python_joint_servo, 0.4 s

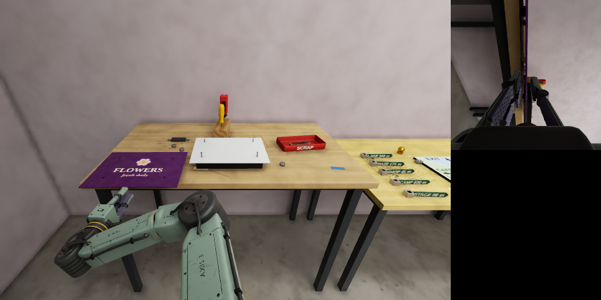R joints -1 89 -113 94 2 -100 23, 829 355 13, 100 -8 0, 0 0 100, 18. Torso joints 614. Base. Camera 247 -1 511, 88 -1 -48, -1 -100 0
arm.servo_j([-0.024, 1.557, -1.965, 1.642, 0.032, -1.743, 0.401])
arm.gripper.move(0.018)
torso.move(0.614)
base.move(0.000, 0.000, 0.000)

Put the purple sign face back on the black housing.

arm.servo_j([-0.025, 1.562, -1.975, 1.622, 0.037, -1.718, 0.410])
torso.move(0.616)
